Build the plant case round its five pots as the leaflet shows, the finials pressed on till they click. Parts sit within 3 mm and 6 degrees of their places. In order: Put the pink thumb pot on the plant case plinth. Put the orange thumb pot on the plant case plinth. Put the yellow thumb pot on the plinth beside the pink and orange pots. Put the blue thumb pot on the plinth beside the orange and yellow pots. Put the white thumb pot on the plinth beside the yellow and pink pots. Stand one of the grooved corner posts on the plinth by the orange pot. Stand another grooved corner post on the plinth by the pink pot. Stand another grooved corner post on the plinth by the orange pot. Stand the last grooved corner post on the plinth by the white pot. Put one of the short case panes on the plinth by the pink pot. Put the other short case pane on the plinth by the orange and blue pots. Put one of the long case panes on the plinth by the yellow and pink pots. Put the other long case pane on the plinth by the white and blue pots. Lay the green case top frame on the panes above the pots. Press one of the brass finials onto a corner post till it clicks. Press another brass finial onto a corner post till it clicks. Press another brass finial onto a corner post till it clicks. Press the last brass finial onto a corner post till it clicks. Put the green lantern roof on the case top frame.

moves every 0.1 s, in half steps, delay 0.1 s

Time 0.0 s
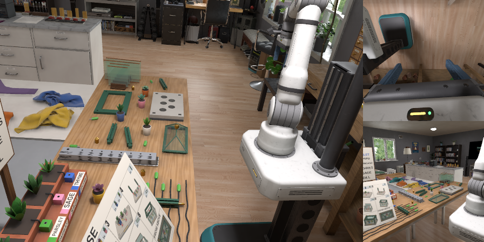C530 R630613602500600499489501599110e611526516

hold
B500500502
B501500507
B503500515
B504500526
B505500536
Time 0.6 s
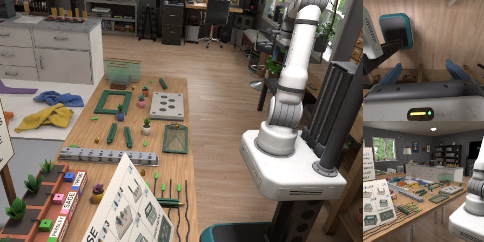C530 R628613602500600499487501599110e611526516

R498500501 B506499545
B507499555
B508499565
R499500498 B509498574
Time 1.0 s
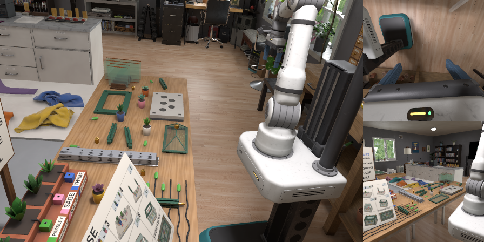C530 R616613601500600499479501598110e607526514

B511498584
B512497592
B511496599
R501502504 B512496607
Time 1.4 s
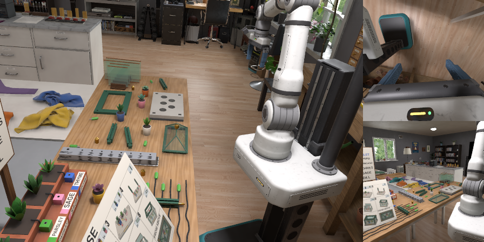C530 R595613597500600499463500593110e600526510

B514497616
B514494621
R499500498500498500500 B513491622
B514493629
